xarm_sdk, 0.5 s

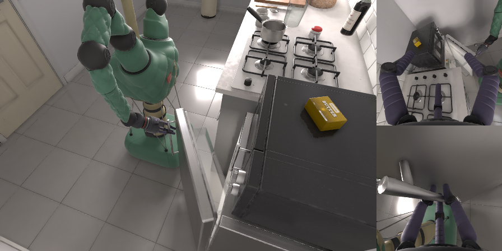R 299 -316 719, 73 38 -57, 45 -89 -1, 19. L 468 70 1374, 21 -89 -41, -97 -23 0, 102. Camera 612 -913 1613, -22 58 -79, 94 34 -1
right.set_servo_cartesian([299.4, -316.2, 719.2, -179.0, -55.6, 26.2])
right.set_gripper_position(159)
left.set_servo_cartesian([468.4, 70.0, 1373.8, 179.4, -66.0, -76.2])
left.set_gripper_position(850)

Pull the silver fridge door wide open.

right.set_servo_cartesian([193.5, -434.4, 716.6, -179.8, -55.2, 20.0])
right.set_gripper_position(3)
left.set_servo_cartesian([468.3, 70.3, 1374.4, 179.6, -66.1, -76.3])
